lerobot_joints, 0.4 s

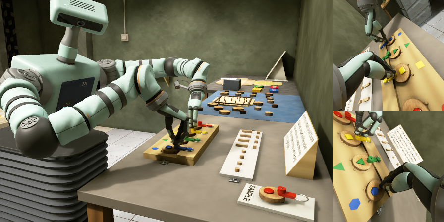R joints 77 54 -36 110 88 -101 69, 598 -123 851, 1 0 -100, 91 40 1, 0, tips 12 34 104, 20 38 104, 5 40 104. L joints 104 55 -72 89 124 -66 -3, 598 45 851, 1 0 -100, -26 97 0, 0, tips 12 -35 105, 19 -39 104, 5 -40 104. Torso joints 91. Base. Camera 852 -848 1118, -36 91 -23, 93 37 1
{"right_j1.pos": 77.5, "right_j2.pos": 53.7, "right_j3.pos": -36.3, "right_j4.pos": 109.6, "right_j5.pos": 88.4, "right_j6.pos": -100.9, "right_j7.pos": 68.8, "right_grip.pos": 0, "right_thumb_x.pos": 11.8, "right_thumb_y.pos": 34.3, "right_thumb_z.pos": 104.5, "right_index_x.pos": 19.7, "right_index_y.pos": 38.4, "right_index_z.pos": 104.1, "right_middle_x.pos": 5.3, "right_middle_y.pos": 39.9, "right_middle_z.pos": 104.2, "left_j1.pos": 104.1, "left_j2.pos": 54.8, "left_j3.pos": -71.8, "left_j4.pos": 89.4, "left_j5.pos": 124.4, "left_j6.pos": -65.6, "left_j7.pos": -3.0, "left_grip.pos": 0, "left_thumb_x.pos": 11.7, "left_thumb_y.pos": -35.2, "left_thumb_z.pos": 105.3, "left_index_x.pos": 19.3, "left_index_y.pos": -38.6, "left_index_z.pos": 104.4, "left_middle_x.pos": 5.3, "left_middle_y.pos": -40.2, "left_middle_z.pos": 104.0, "t1.pos": 91.0, "forward.pos": 0.0, "left.pos": 0.0, "turn_left.pos": 0.0}

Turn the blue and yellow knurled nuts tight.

{"right_j1.pos": 84.8, "right_j2.pos": 52.0, "right_j3.pos": -47.7, "right_j4.pos": 110.9, "right_j5.pos": 87.7, "right_j6.pos": -119.2, "right_j7.pos": 111.9, "right_grip.pos": 0, "right_thumb_x.pos": 13.9, "right_thumb_y.pos": 45.0, "right_thumb_z.pos": 100.7, "right_index_x.pos": 19.2, "right_index_y.pos": 37.4, "right_index_z.pos": 103.7, "right_middle_x.pos": 4.9, "right_middle_y.pos": 37.3, "right_middle_z.pos": 103.3, "left_j1.pos": 101.4, "left_j2.pos": 45.5, "left_j3.pos": -65.7, "left_j4.pos": 71.9, "left_j5.pos": 145.0, "left_j6.pos": -88.9, "left_j7.pos": -33.5, "left_grip.pos": 0, "left_thumb_x.pos": 14.0, "left_thumb_y.pos": -46.6, "left_thumb_z.pos": 101.7, "left_index_x.pos": 18.2, "left_index_y.pos": -35.7, "left_index_z.pos": 103.5, "left_middle_x.pos": 5.0, "left_middle_y.pos": -37.8, "left_middle_z.pos": 103.6, "t1.pos": 89.0, "forward.pos": 0.1, "left.pos": 0.0, "turn_left.pos": 0.0}
